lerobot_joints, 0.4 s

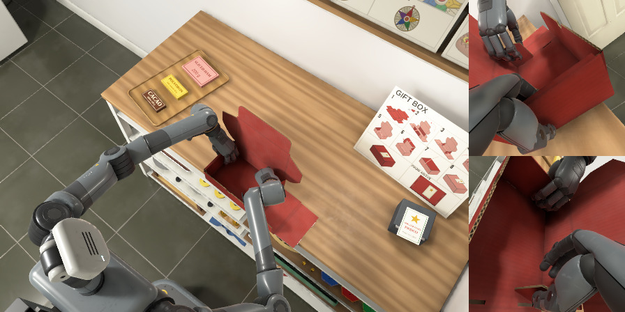R joints 38 39 -43 94 47 -56 -17, 652 -114 881, 24 -16 -96, 52 86 -2, 31, tips 16 22 123, 26 69 125, 6 69 124, -15 69 121. L joints 60 24 -45 44 93 -74 -75, 666 103 845, -1 0 -100, 5 100 0, 4, tips 16 -39 121, 25 -58 123, 6 -60 123, -14 -61 120. Torso joints 680. Base. Camera 107 -406 2245, 37 30 -88, 59 -81 -3
{"right_j1.pos": 37.5, "right_j2.pos": 38.9, "right_j3.pos": -43.3, "right_j4.pos": 94.1, "right_j5.pos": 47.1, "right_j6.pos": -56.2, "right_j7.pos": -16.7, "right_grip.pos": 32, "right_thumb_x.pos": 16.4, "right_thumb_y.pos": 21.9, "right_thumb_z.pos": 123.4, "right_index_x.pos": 25.6, "right_index_y.pos": 69.4, "right_index_z.pos": 124.7, "right_middle_x.pos": 5.6, "right_middle_y.pos": 69.1, "right_middle_z.pos": 124.4, "right_ring_x.pos": -14.6, "right_ring_y.pos": 69.4, "right_ring_z.pos": 120.8, "left_j1.pos": 60.3, "left_j2.pos": 24.3, "left_j3.pos": -45.1, "left_j4.pos": 44.3, "left_j5.pos": 92.6, "left_j6.pos": -74.4, "left_j7.pos": -75.4, "left_grip.pos": 4, "left_thumb_x.pos": 15.7, "left_thumb_y.pos": -38.6, "left_thumb_z.pos": 121.3, "left_index_x.pos": 24.5, "left_index_y.pos": -57.7, "left_index_z.pos": 123.1, "left_middle_x.pos": 5.6, "left_middle_y.pos": -59.6, "left_middle_z.pos": 123.1, "left_ring_x.pos": -13.8, "left_ring_y.pos": -60.8, "left_ring_z.pos": 120.2, "t1.pos": 680.1, "forward.pos": 0.0, "left.pos": 0.0, "turn_left.pos": 0.0}

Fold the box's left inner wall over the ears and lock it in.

{"right_j1.pos": 38.8, "right_j2.pos": 41.7, "right_j3.pos": -40.8, "right_j4.pos": 100.9, "right_j5.pos": 49.1, "right_j6.pos": -62.2, "right_j7.pos": -13.8, "right_grip.pos": 31, "right_thumb_x.pos": 16.4, "right_thumb_y.pos": 24.0, "right_thumb_z.pos": 123.4, "right_index_x.pos": 25.1, "right_index_y.pos": 68.9, "right_index_z.pos": 124.6, "right_middle_x.pos": 5.6, "right_middle_y.pos": 69.1, "right_middle_z.pos": 124.3, "right_ring_x.pos": -14.3, "right_ring_y.pos": 68.8, "right_ring_z.pos": 120.5, "left_j1.pos": 57.5, "left_j2.pos": 28.4, "left_j3.pos": -47.8, "left_j4.pos": 52.2, "left_j5.pos": 94.3, "left_j6.pos": -72.6, "left_j7.pos": -72.0, "left_grip.pos": 0, "left_thumb_x.pos": 20.7, "left_thumb_y.pos": -64.8, "left_thumb_z.pos": 108.8, "left_index_x.pos": 23.5, "left_index_y.pos": -43.2, "left_index_z.pos": 117.0, "left_middle_x.pos": 5.6, "left_middle_y.pos": -53.7, "left_middle_z.pos": 120.4, "left_ring_x.pos": -13.8, "left_ring_y.pos": -57.4, "left_ring_z.pos": 119.1, "t1.pos": 680.4, "forward.pos": 0.0, "left.pos": 0.0, "turn_left.pos": 0.0}
